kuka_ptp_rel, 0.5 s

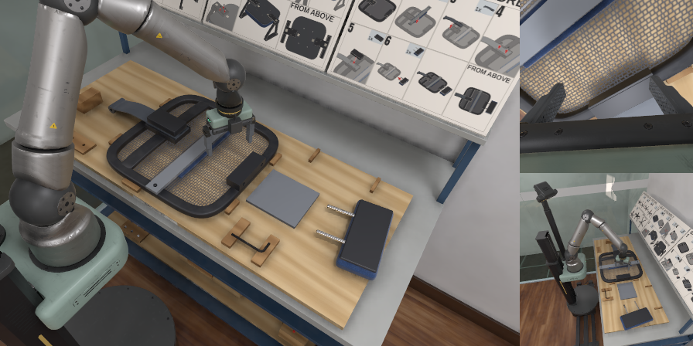R joints -15 28 -39 113 24 47 81, 482 -131 858, 0 0 -100, 88 -47 0, 110. Torso joints 431. Base. Camera -154 -607 1628, 58 34 -74, 55 -83 5

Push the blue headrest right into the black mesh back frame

PTP_REL {A1 14.71, A2 7.73, A3 -2.58, A4 -11.66, A5 4.65, A6 6.68, A7 0.40}
